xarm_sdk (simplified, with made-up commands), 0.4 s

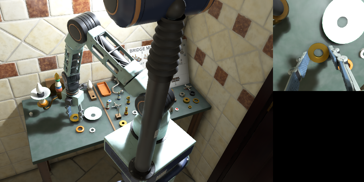R 496 84 24, 0 1 -100, -87 -49 -1, 56. Base. Camera -355 473 1049, 53 -52 -67, -64 -76 9
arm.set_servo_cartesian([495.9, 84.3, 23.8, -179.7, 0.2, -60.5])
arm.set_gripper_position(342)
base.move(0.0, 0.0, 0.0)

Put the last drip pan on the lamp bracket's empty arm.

arm.set_servo_cartesian([496.1, 83.5, 82.2, -179.7, 0.2, -60.5])
arm.set_gripper_position(320)
base.move(0.0, 0.2, 0.0)
